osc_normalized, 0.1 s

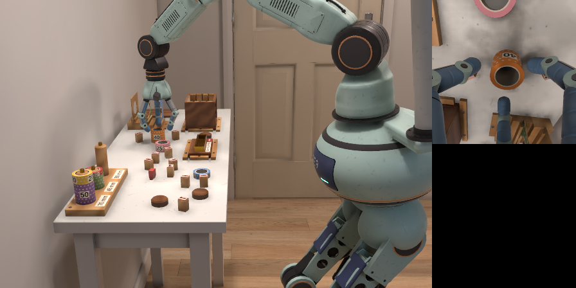R 470 -368 54, 0 -1 -100, 86 -51 0, 62, tips 0 -39 146, 34 20 146, -34 20 146. Camera 489 1165 501, -12 -94 -32, -99 14 -2

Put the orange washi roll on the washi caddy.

[0.001, 0.003, -0.049, 0.000, 0.000, 0.000, 0.22, 0.000, 0.011, 0.000, -0.008, -0.002, 0.000, 0.009, -0.004, 0.000]
